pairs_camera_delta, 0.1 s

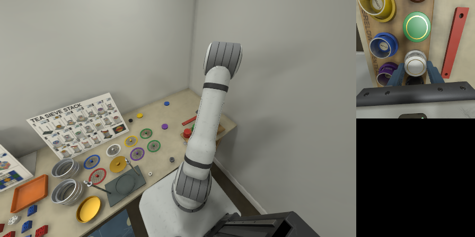R 195 20 886, -1 67 75, -66 -56 50, 49. Base. Head -33 48. Camera 735, 0 -67 -75

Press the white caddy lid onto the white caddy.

position x=+0 y=+4 z=+4 rotation rx=-0.1 ry=+0.0 rz=+0.0 grip=-11 | base forward=+0 left=+0 turn_left=+0.0
